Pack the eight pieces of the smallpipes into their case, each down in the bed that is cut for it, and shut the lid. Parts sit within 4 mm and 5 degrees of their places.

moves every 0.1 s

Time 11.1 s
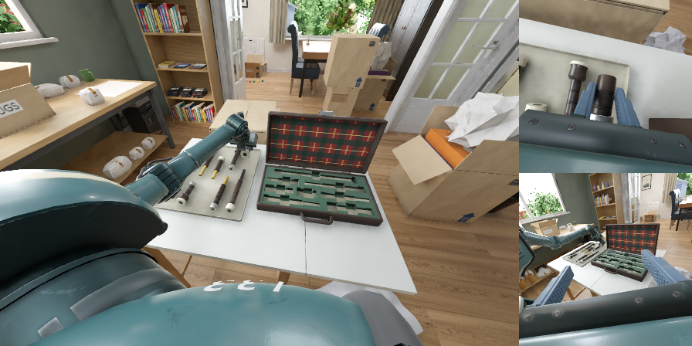C543 R601550250451507587587495549110e586595165 L485615420511581557598500480031e436579327 E530543

L502474471500515499500
L505488465500518500500
L510495465500519500500
L515499466500519499500
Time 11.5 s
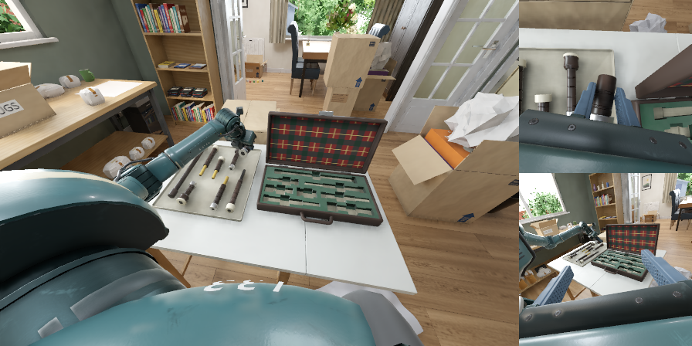C543 R601550250451507587587495549110e586595165 L487607407525581553590500457031e424579323 E530543

L519501468500519499500
L523501470501519499500
L527501471501519499500
L530500472500519499500
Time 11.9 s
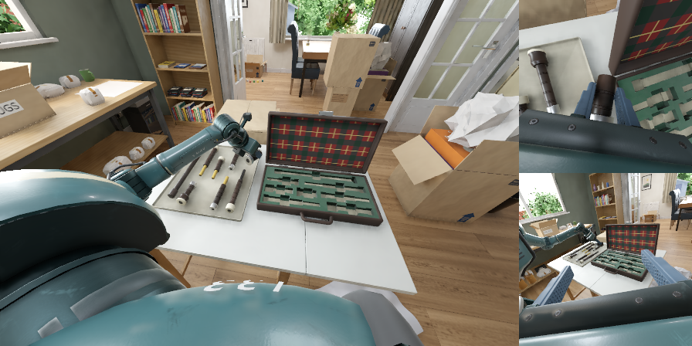C543 R601550250451507587587495549110e586595165 L495607395538580547577500437031e419579321 E530543

L532500474500519499500
L534500475500519499500
L536500476500519499500e516507503
L537499477501518499500
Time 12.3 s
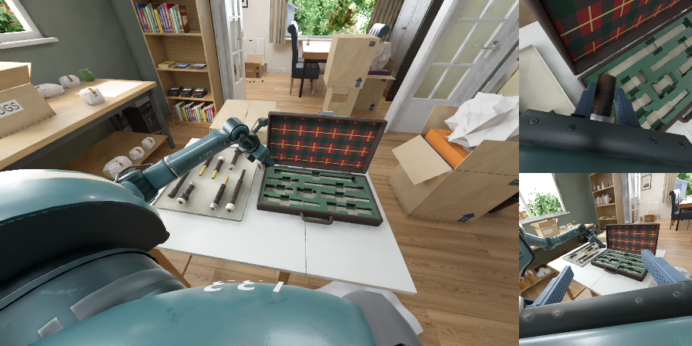C543 R601550250451507587587495549110e586595165 L511607383551579533554500416031e424581322 E530543

L537500477500518499500
L536500478500519499500
L536500479500519499500
L534499480500519499500
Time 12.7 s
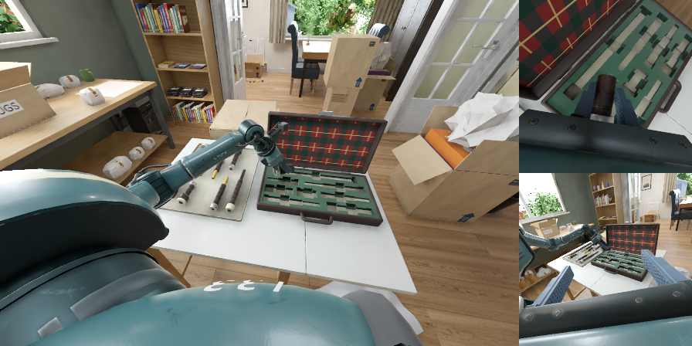C543 R601550250451507587587495549110e586595165 L525608375559578520533500405031e433583324 E530543

L532500480500518499500
L529501480500518499500
L527504479500518499500
L524508481500518499500
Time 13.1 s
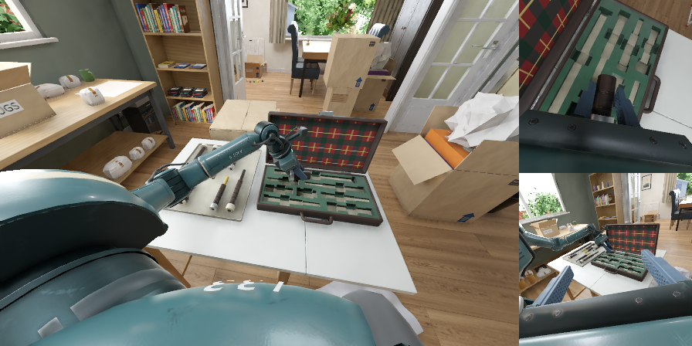C543 R601550250451507587587495549110e586595165 L540608365563577502503500400031e443583326 E530543

L519514483500516499500
L513516487500512499500
L508516492500507499500
L503510496
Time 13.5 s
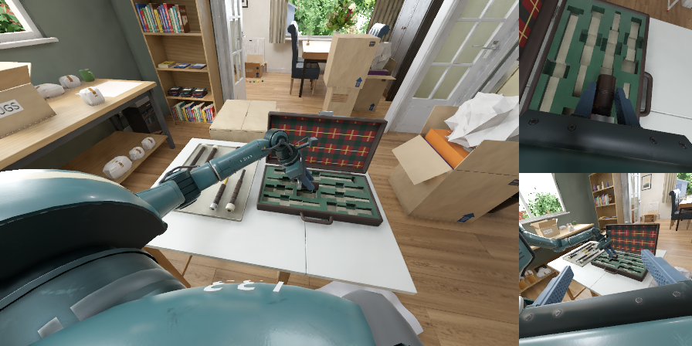C543 R601550250451507587587495549110e586595165 L546615360563577490484500401031e448585326 E530543

L501504499500501500500
hold
hold
hold
L500501500
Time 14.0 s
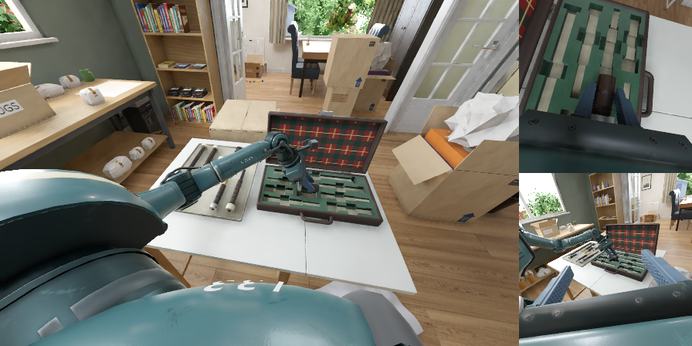C543 R601550250451507587587495549110e586595165 L546616359563577490484500401031e449585325 E530543

L501504500
L501506501500499500500
L501506501
L501505500
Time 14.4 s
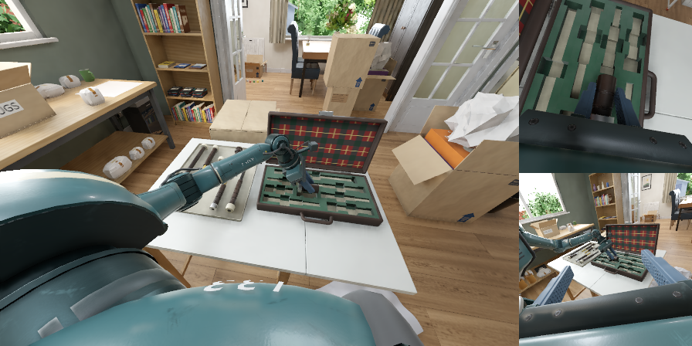C543 R601550250451507587587495549110e586595165 L547618360563577490484500401031e449586325 E530543

L500505500
L500505500
L500506500
L500506500
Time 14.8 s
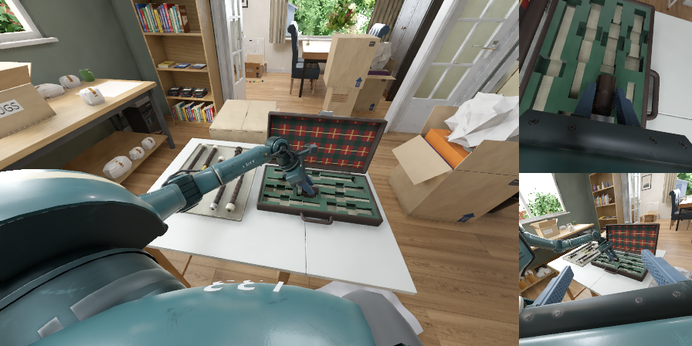C543 R601550250451507587587495549110e586595165 L547620360564577490484500401031e449586324 E530543

L500505500
L500505500
L500505500
L500505500
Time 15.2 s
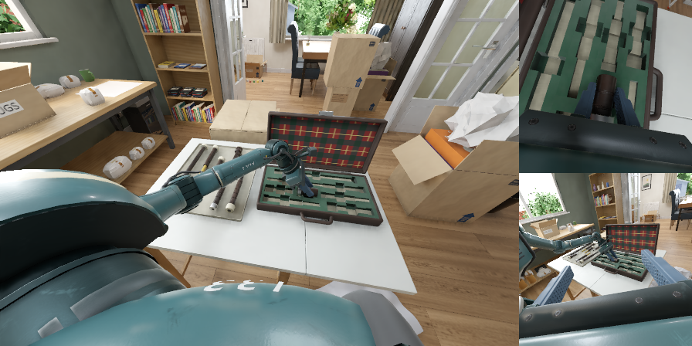C543 R601550250451507587587495549110e586595165 L547623360563577490485500401031e449587324 E530543

L500505500
hold
hold
hold
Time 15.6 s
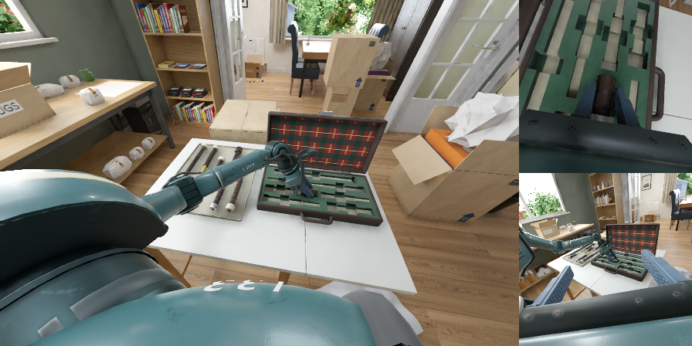C543 R601550250451507587587495549110e586595165 L547624360564577490485500401031e450587324 E530543

L500500500500500500514
L500500500500500500505
hold
hold
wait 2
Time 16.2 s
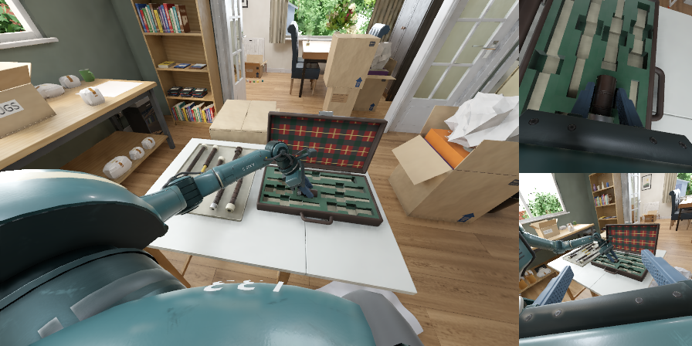C543 R601550250451507587587495549110e586595165 L547624360564577490484500401036e450587324 E530543

L499492500500499500500
L498483500500497500506
L495477501500491501500e492499501
L492478501500486502500
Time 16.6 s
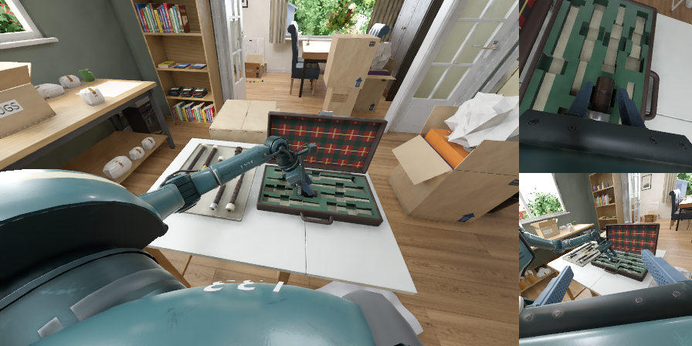C543 R601550250451507587587495549110e586595165 L546618360564577494491500400042e448586324 E530543

L489483501500483502500
L485488502500482502500
L482494501500481502500
L479496501500481503500
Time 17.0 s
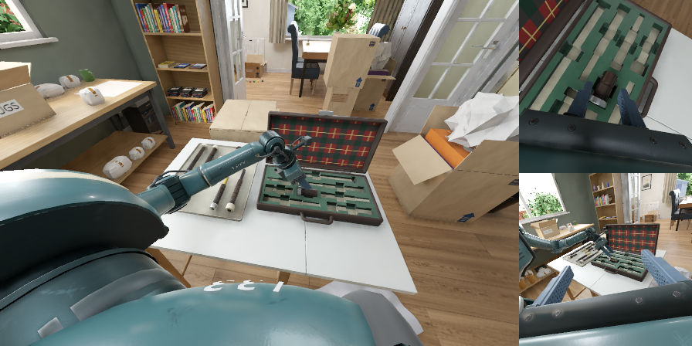C543 R601549250451507587587495549110e586595165 L540612360561579510517500401042e441586323 E530543

L475499501499482503500
L471500501499482502500
L467501500499481502500
L463501500499481502500
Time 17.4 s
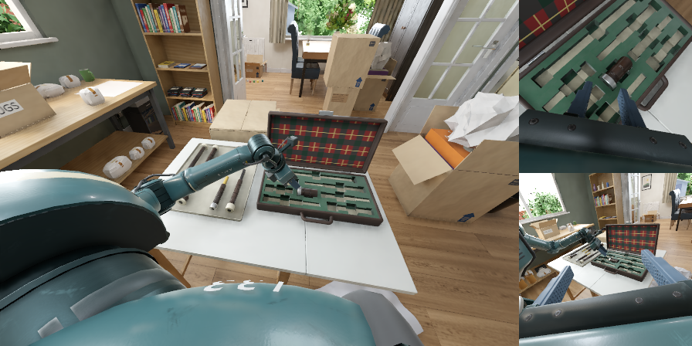C543 R601549250451507587587495549110e586595165 L528612360553581525543500410042e431587320 E530543

L459501500499481502500
L455502499498482503500
L453502498498482503500
L452502498498481502500
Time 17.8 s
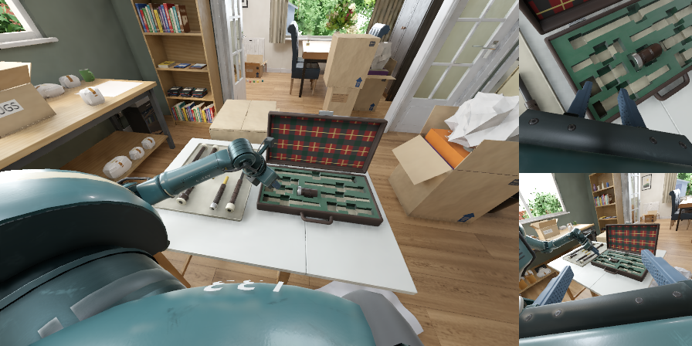C543 R601549250451507587587495549110e586595165 L511612360543583535563500422042e417585315 E530543

L451502497498481502500
L450501497498482502500
L450501496498482502500
L450502496498481501500e467477482
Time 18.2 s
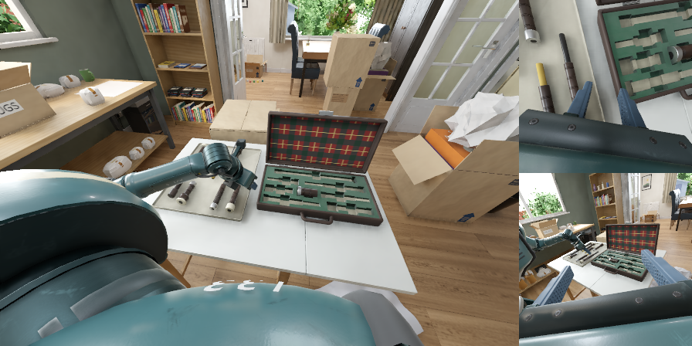C543 R601549250451507587587495549110e586595165 L488613358529585543584500445042e402577308 E530543

L451502495498481501500
L453503494498481502500
L457505494498482502500
L461508494498484501500
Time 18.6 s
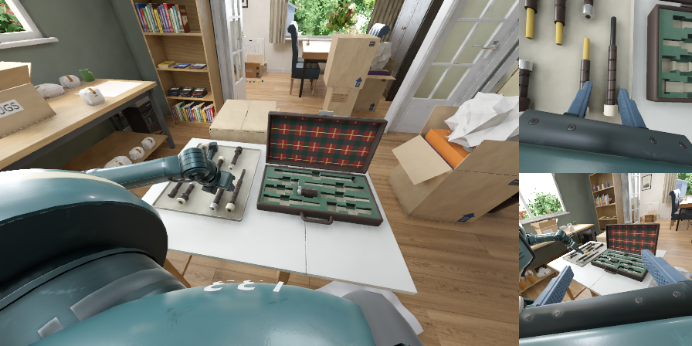C543 R601549250451507587587495549110e586595165 L470614356517587547594500467042e390564302 E530543

L471509495498488501500
L482508496499492501500
L491505498499496500500
hold
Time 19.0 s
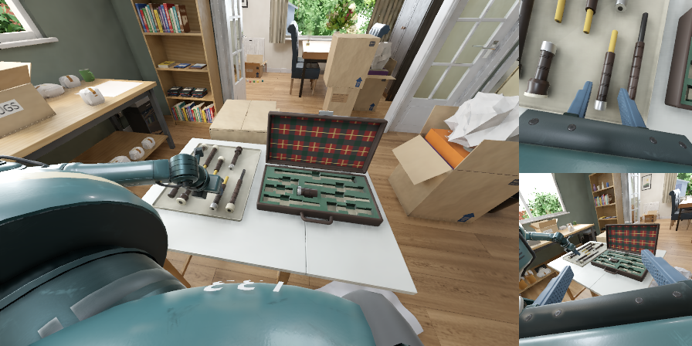C543 R601549250451507587587495549110e586595165 L459617354509588547598499483042e386555300 E530543

hold
hold
L500505503500500501500
L501511507
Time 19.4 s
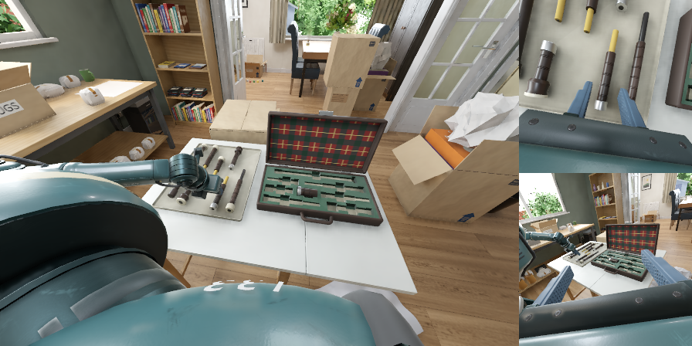C543 R601549250451507587587495549110e586595165 L459618354508588546598500483042e386556300 E530543

L503518511
L505523512500500501500
L504522511
L503518509
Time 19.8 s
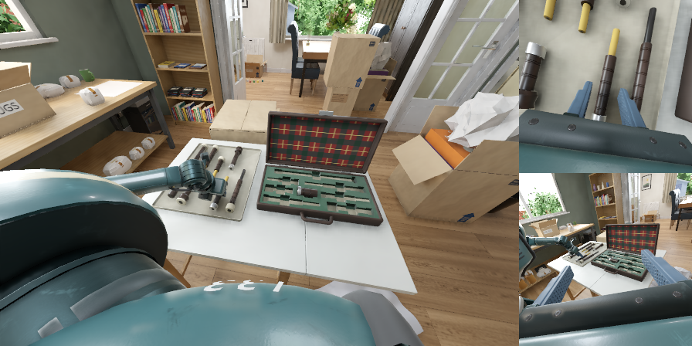C543 R601549250451507587587495549110e586595165 L460625359507588546599501483042e390568299 E530543

L501514507
L501511506
L501506503
hold
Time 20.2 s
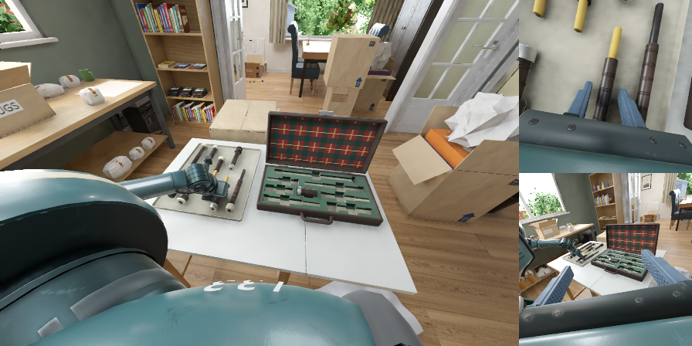C543 R601549250451507587587495549110e586595165 L461631362507588546599501483042e392572299 E530543

hold
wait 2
L499500501
hold
L499500500
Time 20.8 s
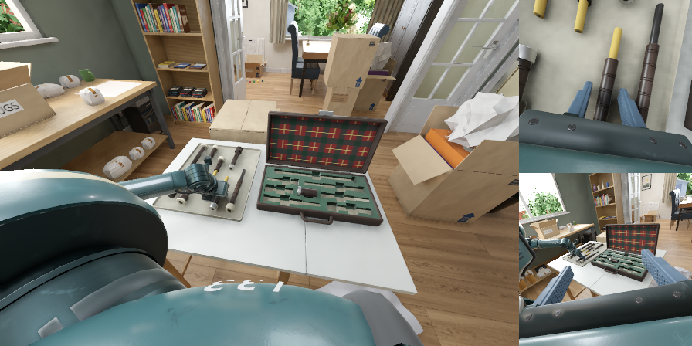C543 R601549250451507587587495549110e586595165 L461631362507588547599501483042e392572299 E530543

hold
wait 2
L500500500500500500471
hold
hold
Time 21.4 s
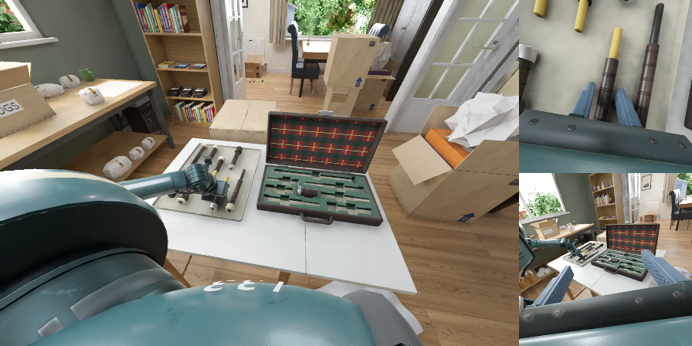C543 R601549250451507587587495549110e586595165 L461631362507588547599501483029e392572299 E530543

hold
hold
hold
L500495500
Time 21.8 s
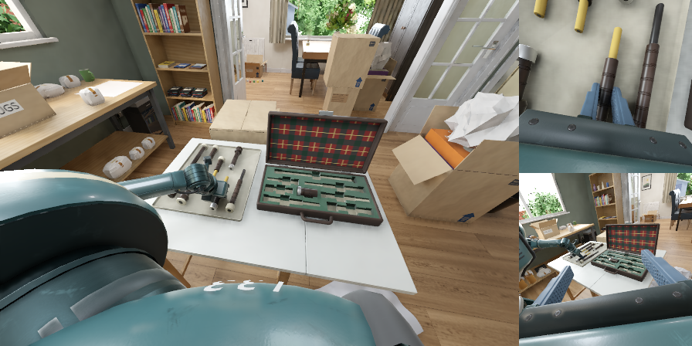C543 R601549250451507587587495549110e586595165 L461631362507588547599501483020e392572299 E530543

L500486500
L502474500500501500504
L505461500500503500500e495476510
L513459500500507500500
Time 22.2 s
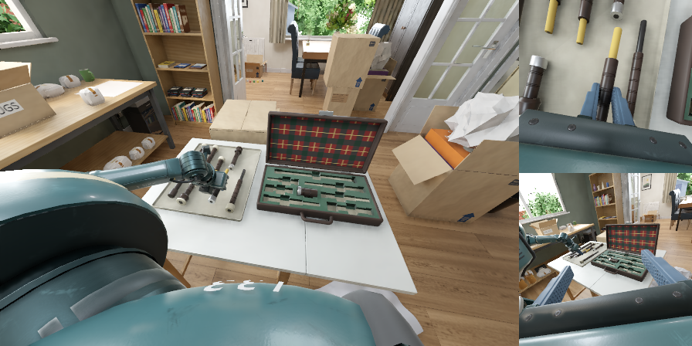C543 R601549250451507587587495549110e586595165 L462618362509588547598501480020e391566302 E530543

L525468500500513500500
L535481499500517500500
L540491498500519500500
L543496497500519499500
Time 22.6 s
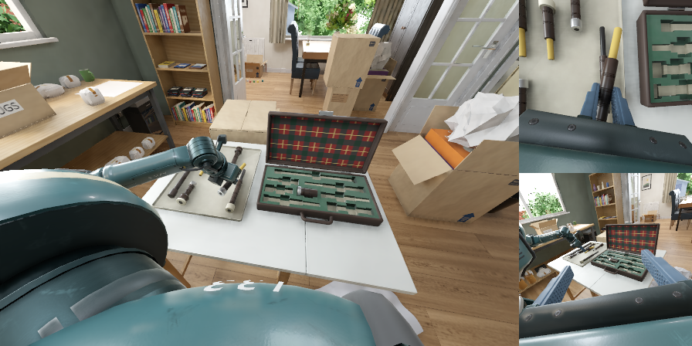C543 R601549250451507587587495549110e586595165 L477611361520588543590501456020e396570307 E530543

L546499497500519499500
L548500497500519499500
L551500497500519500500
L553499496500519500500
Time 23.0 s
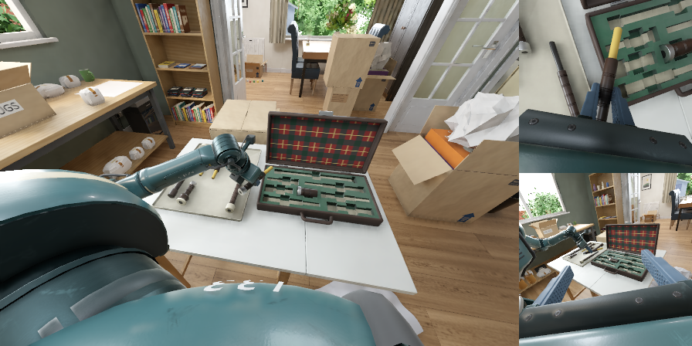C543 R601549250451507587587495549110e586595165 L498611360531588536574501433020e411580314 E530543

L555499495500519499500
L555500495500518499500
L555500495501519499500
L555499495501519499500
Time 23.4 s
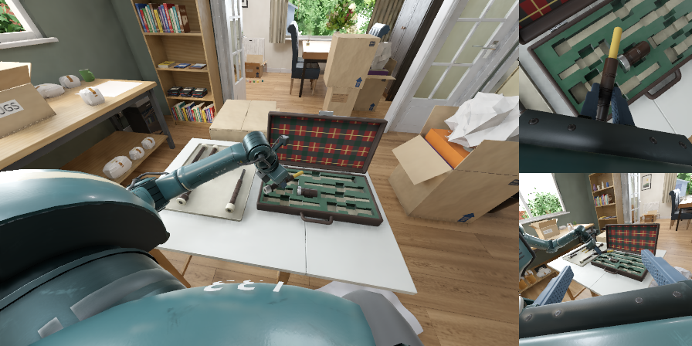C543 R601549250451507587587495549110e586595165 L522611358540588526553501415020e429585321 E530543

L556499495500519499500
L555500496500518500500
L553500496500518500500
L551499496500519499500
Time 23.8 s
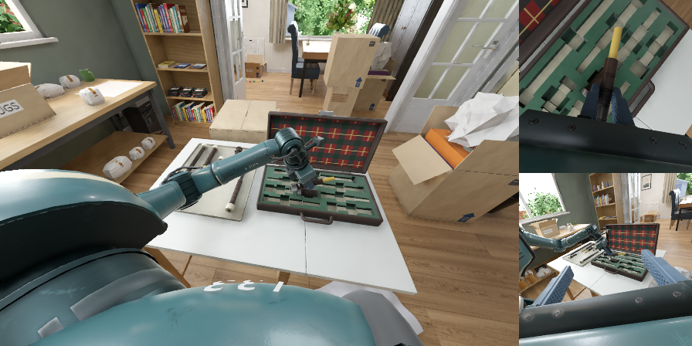C543 R601549250451507587587495549110e586595165 L545611356546588514528501404020e449585326 E530543

L550499497500519499500
L548501498500519499500
L545502499500518499500
L540508499500518499500
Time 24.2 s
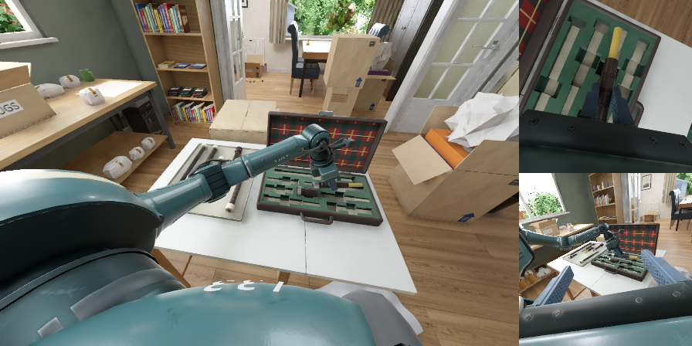C543 R601549250451507587587495549110e586595165 L563611355548587502503501400020e468580327 E530543

L535516500500516499500
L525522500500512499500
L513522501500507500500
L505516501
